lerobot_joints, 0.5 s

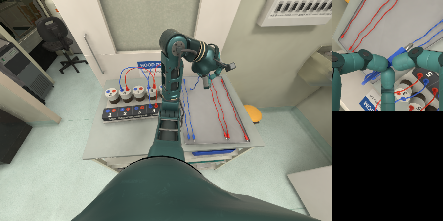R joints 12 54 118 -66 -109 -168, 472 -246 1228, 11 -45 -89, -9 88 -46, 8, tips 0 -9 136, 14 8 133, -10 6 136. Torso joints 686. Base. Head -8 54. Camera 102 -11 1570, 58 -8 -81, -14 -99 0
{"j1.pos": 12.4, "j2.pos": 53.7, "j3.pos": 117.8, "j4.pos": -65.8, "j5.pos": -109.2, "j6.pos": -168.1, "grip.pos": 5, "thumb_x.pos": 0.0, "thumb_y.pos": -9.3, "thumb_z.pos": 136.3, "index_x.pos": 13.6, "index_y.pos": 7.9, "index_z.pos": 133.5, "middle_x.pos": -9.8, "middle_y.pos": 5.7, "middle_z.pos": 136.4, "t1.pos": 685.5, "forward.pos": 0.0, "left.pos": 0.0, "turn_left.pos": 0.0, "pan.pos": -8.2, "tilt.pos": 54.4}

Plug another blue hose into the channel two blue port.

{"j1.pos": -4.3, "j2.pos": 60.6, "j3.pos": 121.7, "j4.pos": -84.4, "j5.pos": -102.4, "j6.pos": -168.1, "grip.pos": 0, "thumb_x.pos": 0.0, "thumb_y.pos": -1.1, "thumb_z.pos": 131.2, "index_x.pos": 8.0, "index_y.pos": 4.4, "index_z.pos": 131.0, "middle_x.pos": 0.3, "middle_y.pos": -0.4, "middle_z.pos": 129.4, "t1.pos": 685.5, "forward.pos": 0.0, "left.pos": 0.0, "turn_left.pos": 0.0, "pan.pos": -8.2, "tilt.pos": 54.4}
